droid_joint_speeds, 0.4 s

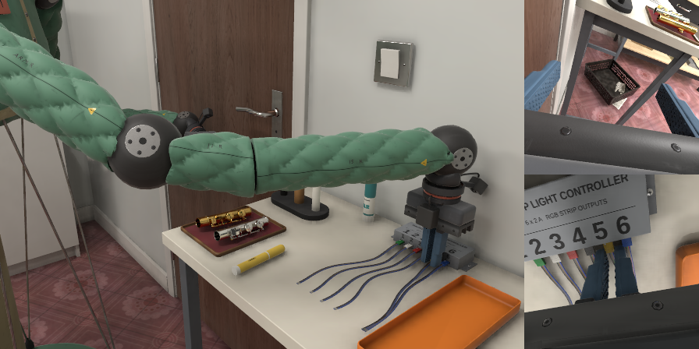R joints 57 8 -37 42 34 -92 -27, 1023 -176 868, -2 0 -100, 69 -72 -1, 9. L joints -29 31 10 120 -82 44 -63, 511 331 872, 64 -72 -26, -71 -68 16, 110. Torso joints 821. Camera 804 -964 1328, -11 93 -36, 99 12 0

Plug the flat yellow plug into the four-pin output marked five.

[0.00, 0.00, -0.01, 0.02, -0.01, 0.01, 0.00, 0.96, 0.00, 0.00, 0.00, 0.00, 0.00, 0.00, 0.00, 0.00, 0.000]
